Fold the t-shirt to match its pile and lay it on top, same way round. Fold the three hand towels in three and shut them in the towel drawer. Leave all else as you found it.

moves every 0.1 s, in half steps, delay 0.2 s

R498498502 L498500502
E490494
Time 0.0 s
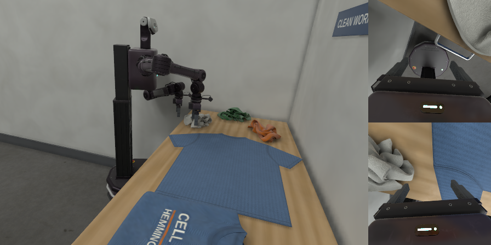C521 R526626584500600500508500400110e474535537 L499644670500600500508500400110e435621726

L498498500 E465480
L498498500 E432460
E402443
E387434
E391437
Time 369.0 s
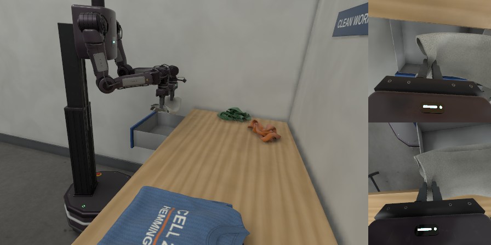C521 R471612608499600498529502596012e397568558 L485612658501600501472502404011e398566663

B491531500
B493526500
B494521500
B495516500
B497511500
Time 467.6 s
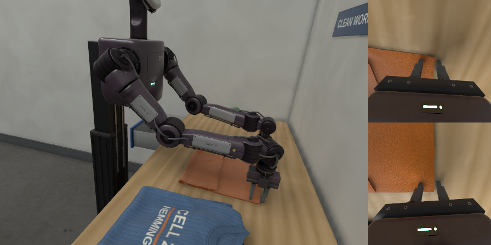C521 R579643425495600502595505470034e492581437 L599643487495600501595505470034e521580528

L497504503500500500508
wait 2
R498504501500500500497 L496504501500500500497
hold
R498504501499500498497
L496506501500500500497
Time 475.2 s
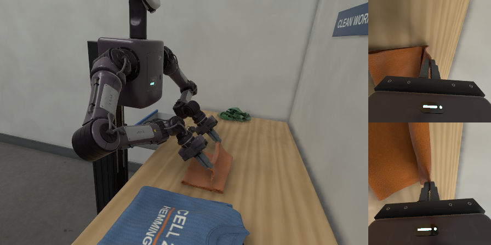C521 R533621442569569479566427479004e449565382 L552621503569569478566427479004e513577596

R475520506496502493500 L476522510500498492500e476524491
R478520511498500492500e494548529 L479520507498500494500e475520500
R481520512498500492500e431568526 L481518506498500492500e474516504
R472524505498502492500e418564526 L473520508498500492500e468518504
R464528505498502492500e431546526 L464526511498500492500e458520507
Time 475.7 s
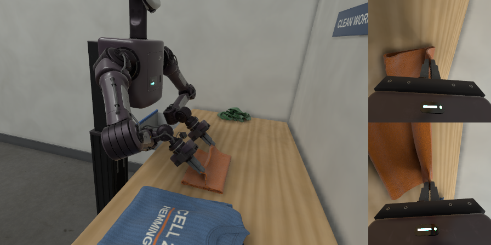C521 R527627444574564478561423482004e461569388 L546628505574563478561423481004e510582593

R463528509498500492500e443536524 L464530513498500492500e454518508
R464528513498500494500e453526523 L468530512498500494500e454514508
R472524511499500496500e466518517 L473524508499500496500e461512508
R480518509499500496500e476512512 L477518507499500496500e470508505
R487510504e485508507 L487510504e484504503
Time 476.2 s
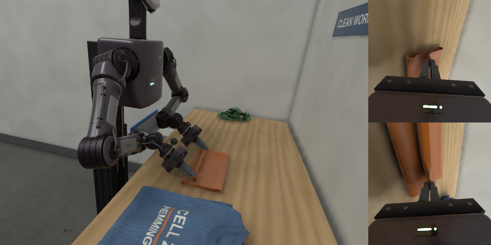C521 R518635446577559476556419483004e442582394 L537635508578558477556419483004e499586595

hold
hold
hold
hold
R498498501500500500520 L498498501500500500520
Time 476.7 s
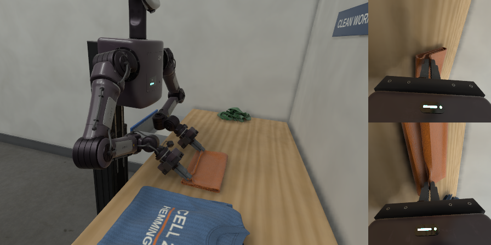C521 R515637447578558476555418483004e439583396 L534638509579557476554418483004e494588596

hold
hold
hold
hold
hold
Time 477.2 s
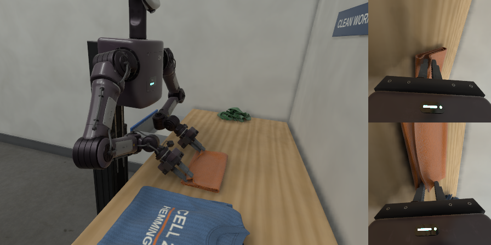C521 R515637447578558476555418483024e439583396 L534637509578557476555418483016e494588596

hold
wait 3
R491500505 L491500505
R483500507e479506507 L483498507e482500508
R478496509e464508511 L478496509501500502500e474502510
R474492510501500502500e461506510 L476492510501500504500e476500510
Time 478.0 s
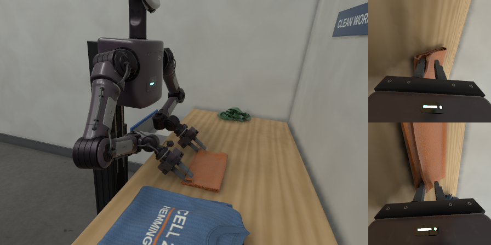C521 R515637447578558476555418483024e439584396 L534637509579557476554418483024e494588596

R473490508501500504500e465504509 L475490508501500504500e478500509
R477490507502500506500e469502508 L479488507502500506500e480500509
R481488506502500506500e473502508 L481486506502500508500e480500509
R485484505502500506500e475500508 L483486505502500508500e479500507
R487486504502500506500e479500507 L487486504502500506500e480500504
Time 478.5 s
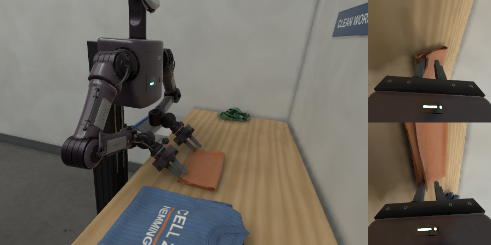C521 R508635449576560476558420482024e429585399 L528635511576560477558420482024e487588599

R490490503502500506500e485500505 L490488503e484500503
R494494502 L494494502501500502500e490500501
hold
hold
hold
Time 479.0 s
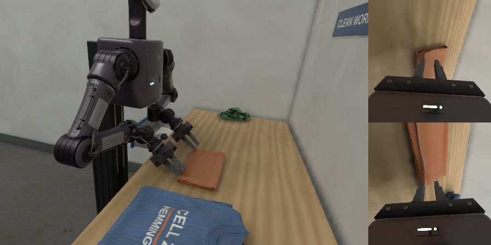C521 R506632450573564477562423481024e424585400 L525632512573564477561424481024e483588600

hold
R498494501 L498496501
R498486501e500488500 L498486501e500488500
R498474501e500474500 L498472501e500472500
R498462501e500462500 L498462501e500462500
R498452501e501460502 L498452501e500460500
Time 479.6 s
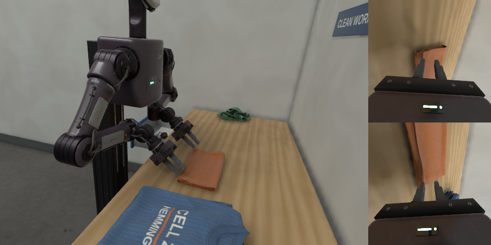C521 R506630450573564477561423481024e424584400 L525630512573564477561424481024e483587600

R498448501e501460502 L498448501e499460498
R499454503e501460502 L498456501e500460500
R498456501e501460502 L498458501e500460500
R500458500e500460500 L499458503e500460500
R498460501e500460500 L498458501e500460500
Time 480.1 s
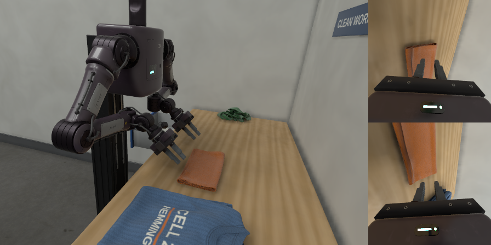C521 R506618450573564477561423481024e424573401 L525618512573565477562424481024e483576600

R498460501e500460500 L498460501e500460500
R498462501e500460500 L498462501e500460500
R498462501e500460500 L498462501e500460500
R498460501e500460500 L498460501e500460500
R498458501e500460500 L498458501e500460500
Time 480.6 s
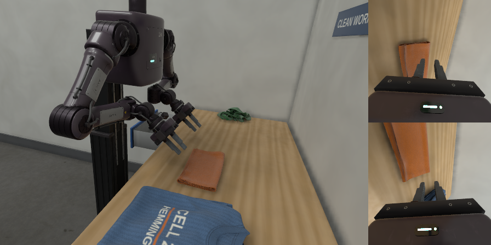C521 R506606450573564477561423481024e424562401 L525607512573565477562424481024e483565600

R498464501e500460500 L498464501e500460500
R498476501e502462499 L498476501e503462501
R498488501e502478499 L498488501e503478501
hold
hold
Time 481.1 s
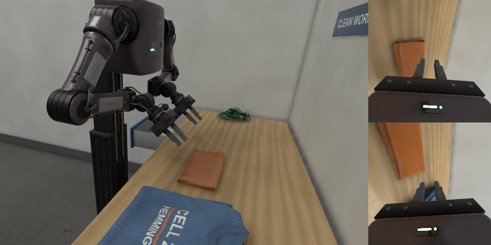C521 R506598450573564477561423481024e424551401 L525598512573565477561424481024e483554600

hold
hold
R504500499497494505524e494496495 L504500499505506503524e497498505
R512502498493486513500e489492493 L511502496513514507500e495494510
R516504497491482519500e492486488 L517504495518520509500e497492511
R520506496490478522500e498482482 L519506494521522512500e506490511
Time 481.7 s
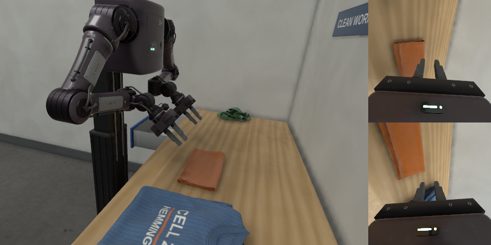C521 R506598450573565478563424483024e424550400 L526598512572565477562424478024e482553600

R520508496490474522500e508478472 L518508492521524512500e520488510
R520510496490474522500 L518510492521526512500e529484514
R518510497490476522500 L517510495521524512500
R516510497490476522500e486482488 L515510495521524512500
R512512498490476522500e460504519 L513512496521524512500
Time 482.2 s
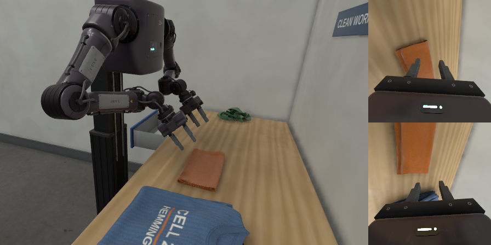C521 R512600449562577486578438505048e425545395 L531600510559577477562438451048e486550603

R508514500490476522500 L510514497521524512500
R508516498490476522500 L508514498521524512500
R506518494491476524500 L508518500521524514500
R508520493489476524500 L509520501521524514500
R509520495489474524500 L509520501521524514500
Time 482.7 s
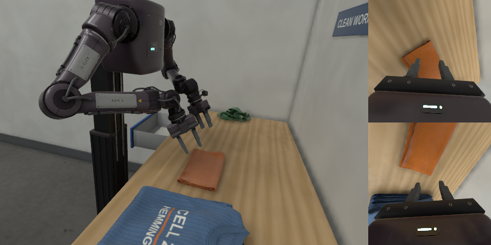C521 R517604448547587490585457529048e417549402 L536604508545588482554457427048e479552602

R511518496493472519500 L510518497518528511500
R510520499497470516500 L509518495512532511500
R508522500500468513500 L507522496507532510500
R506524500502466512500 L505526496506532511500
R506528500502466512500 L506528498506534511500
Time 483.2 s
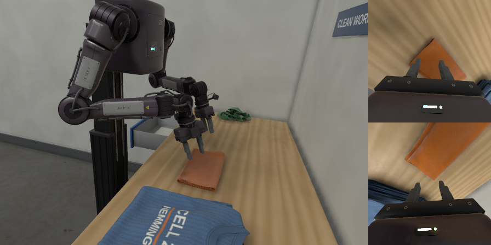C521 R520610446531595493581478554048e416563430 L539610508530595488536477410048e464563583

R508530500502468512500 L506532498506534511500
R508534498502468512500 L507534496506532511500
R506536498502466512500 L505536496506532511500
R504540499502466512500 L504538499506532511500
R502540499502468512500 L502540499504532511500
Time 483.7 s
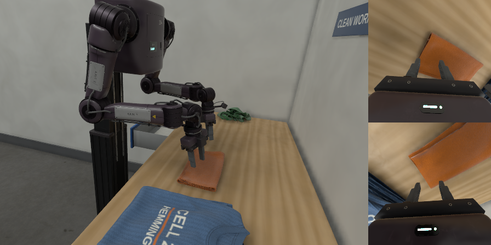C521 R522619446520598503562485577048e425567448 L541619507515598486508485401048e458567564

R501538497503470510500 L500538500504532511500
R502536499503472510500 L500536500505530509500
R500530500500476508500 L501530502504524507500
R497522499500482506500 L501524502504518505500
R497512499501490504500 L498512501
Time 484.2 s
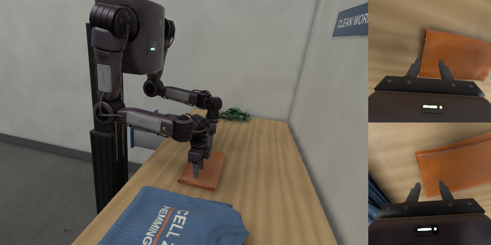C521 R523630445507599509537489592048e436569450 L542630507501599488478489403048e464568554

R498504501 L497502503500502500500
hold
L498498501
hold
hold
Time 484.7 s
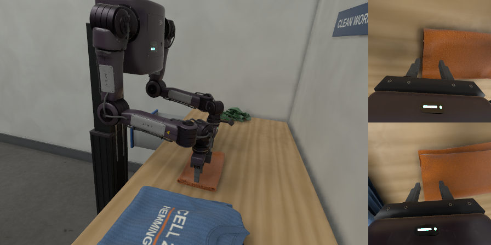C521 R523634445503599510529489595048e439569449 L542633507498599490471490405048e466568553

L500500500
R500500500 L500500500
L500500500
hold
hold
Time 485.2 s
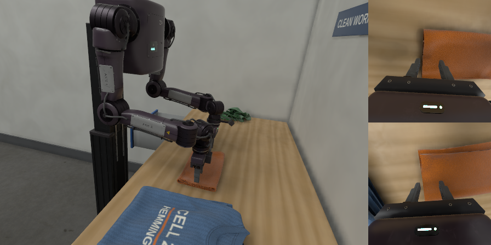C521 R523634445503599510530489595048e439569449 L542634507498599490471490405048e467568553

R499504503 L498504501
R497512503 L496512501
R497516503 L496518499
R499520503 L496520499
R499520503 L497520499501500502500
R497518503 L496518501
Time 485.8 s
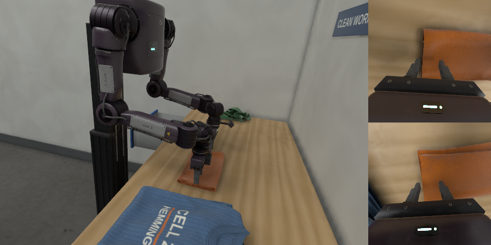C521 R523636445503599510530489595048e438569446 L542636507497599490471490405048e467568555

R497514503 L496514499
R497510503 L496510499
L498504501
R498502501
hold
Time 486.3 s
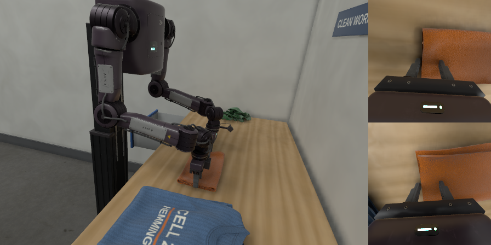C521 R523641446503599510530489595048e438568442 L542641507496599490471490405048e469569556

L498500501
R498498501498500501500
hold
hold
L496500501
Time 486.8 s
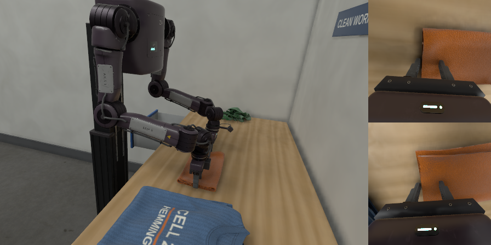C521 R523641446503599510530490595048e438568441 L542641507497599490471490405048e469569556

hold
hold
hold
R499502503
L498502501
R498502501
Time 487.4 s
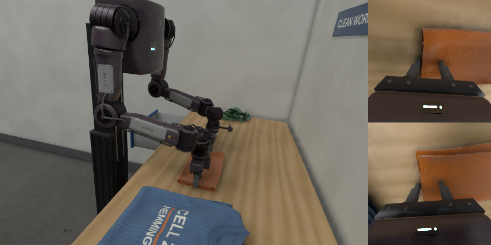C521 R523641446503599510530490595048e438568441 L541641507497599490471490405048e469569556

L498502501
R498502501 L498502501
R498504501 L498502501
L498504501
hold
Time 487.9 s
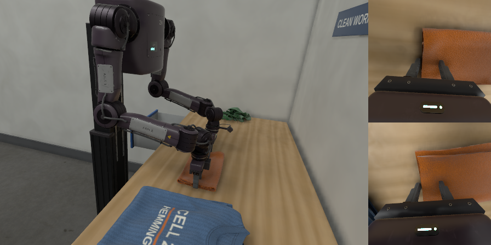C521 R523642446503599510530490595048e438568441 L541642507497599490471489405048e469569556

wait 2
R498502501500500500497 L498502501500502500497
R498504501 L498504501
hold
R498502501500500500496 L496502501502500499496
L496504501
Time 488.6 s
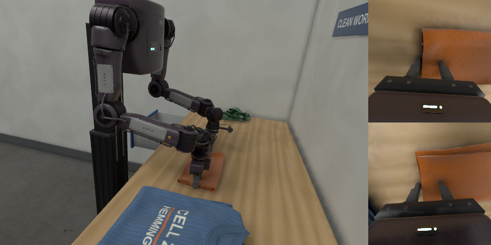C521 R523642446503599510530489595048e438568440 L542642507497599490470489405048e470569556

R497504499498500501497 L499504503500500500497
L499504503
R496504499498500501497 L497504503503498501497
hold
R497504497498500501497 L497506505502500499497
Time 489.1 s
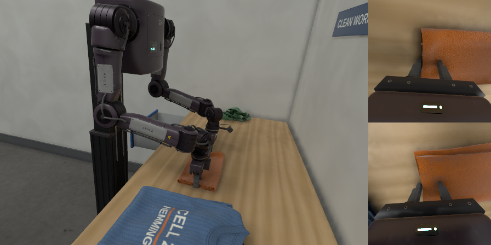C521 R523642446504599510529489595042e438568440 L541642506497599489470489405042e469569556

hold
R495506497499500503497 L498506507502500499497
hold
R496504495496500501497 L498506507503500501497
hold
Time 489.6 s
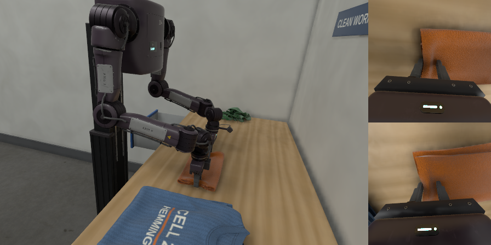C521 R523642447504599511529488595034e438568440 L541642506497599489470488405035e469569556

R494506494498502501497 L498506507504500501497
hold
R494504494497500503500 L499506509504498499497
hold
R496506495497500503497 L498506507
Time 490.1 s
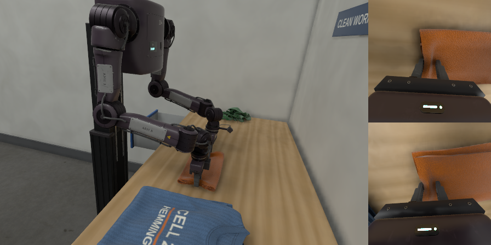C521 R523642447505599511529488595031e438568440 L541642506497599489470488405031e470569556

R497506499496500501508 L497506505503500501500
R496506499496502501497 L497506503503500501497
R496504499 L496506501504500501496
R498504501
R499506503 L496506501502500499497
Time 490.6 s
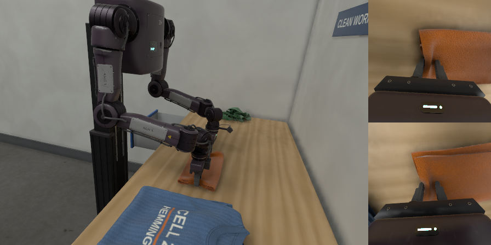C521 R523642447504599511529489595028e438568440 L541642505497599489470488405027e469569556

R497504505498500501508 L496506499
R497504503498500501497 L496506501503500501497
R499504504 L496506499
R499504504 L496506499502500499497
R498504507500500500508 L495506497
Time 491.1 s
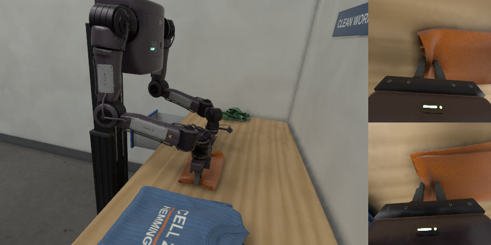C521 R524642448504599510530489595026e438568440 L541642504497599489470489405022e470569556

hold
R499506503499500503497 L496504499501500502497
hold
R497504503500500500500
hold
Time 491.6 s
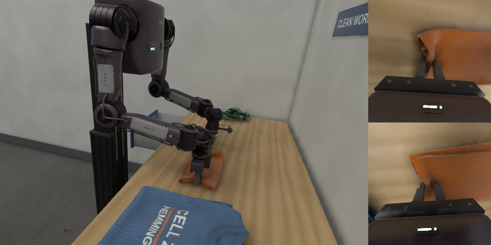C521 R524642449503599510530490595023e439568440 L541642504497599490470489405018e470569556

R496504499500500500497
hold
R497506499
hold
hold
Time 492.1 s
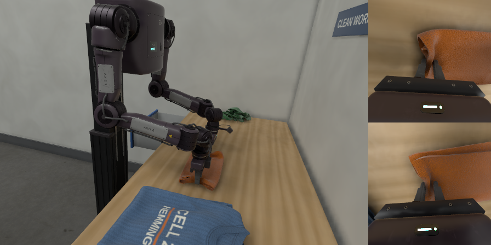C521 R524642449504599510529489595020e439568441 L541642504497599490470489405018e470569556

hold
R496504499498500501492 L498506501502500499492
hold
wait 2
R497506497499500503493
hold
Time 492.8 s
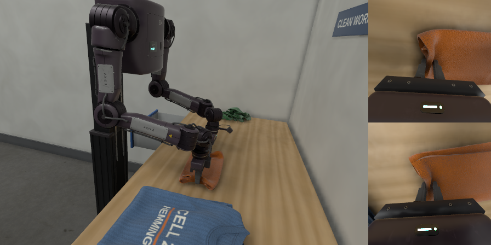C521 R524642449504599510529489595015e439568440 L541642504497599490471490405018e470569556

hold
hold
R496508495498500501494
L497506503500500500494
hold
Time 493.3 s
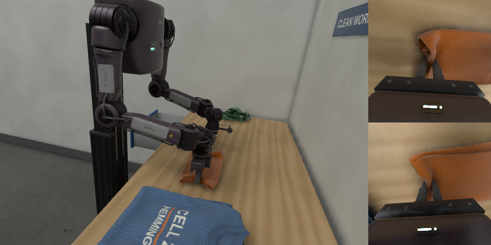C521 R524642450504599510529489595013e439568441 L541642503497599490470489405015e470569556

hold
hold
Re508500479 L497508503503500501494
R497506497e517496459
Re520492450
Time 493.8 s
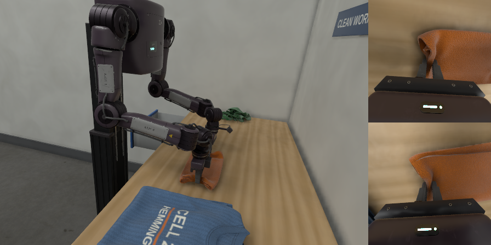C521 R524642450504599510529489595012e439568441 L541641503497599489470488405013e470569556

Re521488447
Re522486445
Re526484444
Re526482444
Re527478445
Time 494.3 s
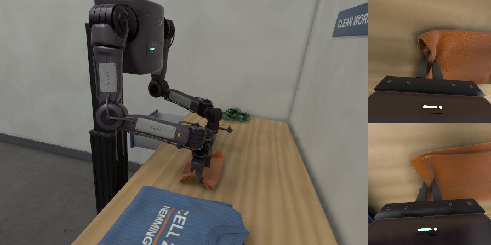C521 R524642450504599510529489595012e444566429 L541641503497599489471489405013e470569556

Re529474447
Re532472448
Re531470452
Re532468456
Re535466460
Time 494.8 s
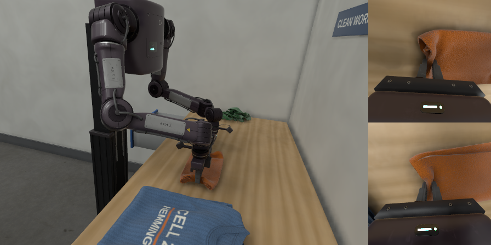C521 R524642450504599510529489595012e452560414 L541641503497599489471489405013e470569556

Re535466464
Re536466468
Re537464470
R496508495e538462473
Re539462477
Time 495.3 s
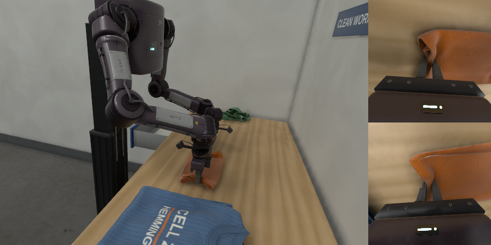C521 R524642450504599510529489595012e461551404 L541641503497599489471489405013e470569556

Re538462482
Re540462487
Re541462491
Re542462493
Re543460497
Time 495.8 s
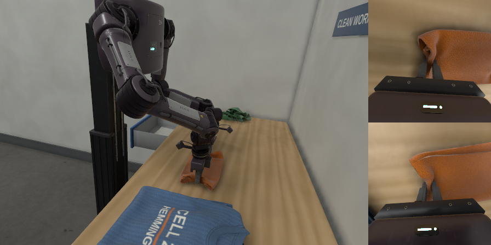C521 R524642450504599511529489595012e471540397 L541641503497599489471489405013e470569556

Re542460501
R496506495e539462503 L497506505
R496496495e525472500 L497496505
R496482495 L497484503
R497468497496500501500 L499470503504500499500
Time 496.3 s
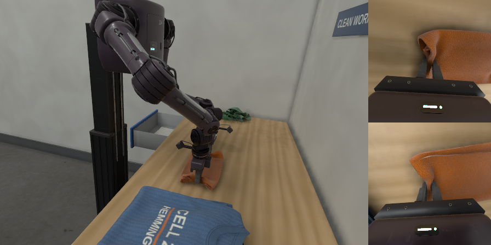C521 R524641450504599511529489595012e482529396 L541641503497599489471489405013e470569556

R497458497 L499458504504500499492
R496452499496502501500 L499452504504500499500
R496452499 L497452503
R497454499497500503500 L499452503504500501496
R499452498 L501452502
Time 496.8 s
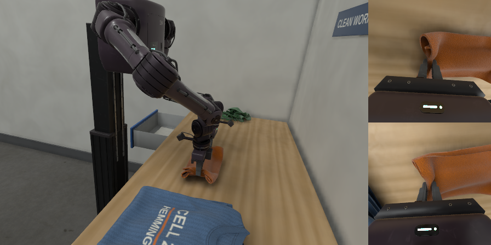C521 R524631450503599509530490595011e482524393 L540631503497600491470491405011e467569553

R499452498496500501500 L501452502504500499496
R498454501494500502500 L499454503
R498454501 L499456503
R499458503 L499460503502500499500
R498468501e510478499 L499466503
